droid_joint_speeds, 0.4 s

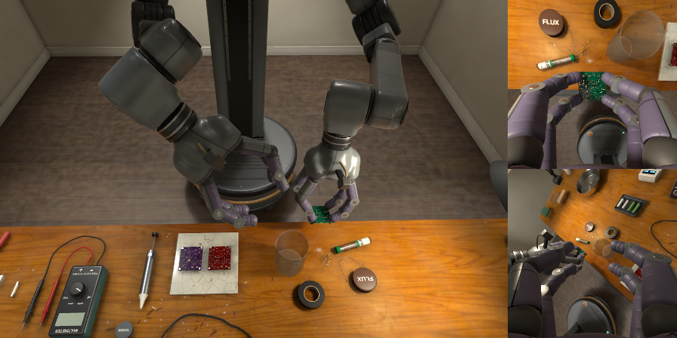R joints 53 -4 -18 63 47 -86 85, 832 52 1015, 20 65 -73, 57 -68 -46, 59, tips 22 -39 175, 22 39 176, -22 39 176, -22 -39 176. L joints 42 29 -33 73 -139 83 -71, 760 199 850, 27 -6 -96, 0 -100 6, 31, tips 22 24 175, 22 -27 175, -22 -26 174, -22 27 175. Torso joints 667. Camera 1146 29 1473, -63 2 -77, 2 100 1

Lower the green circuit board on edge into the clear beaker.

[-0.04, -0.06, -0.02, 0.02, -0.03, 0.05, 0.06, 0.60, 0.000, 0.000, 0.000, 0.000, 0.000, 0.000, 0.000, 0.000, 0.000, 0.000, 0.000, 0.000, -0.22, 0.24, 0.08, 0.32, 0.25, -0.42, -0.51, 0.89, 0.000, 0.000, 0.000, 0.000, 0.000, 0.000, 0.000, 0.000, 0.000, 0.000, 0.000, 0.000, 0.000]
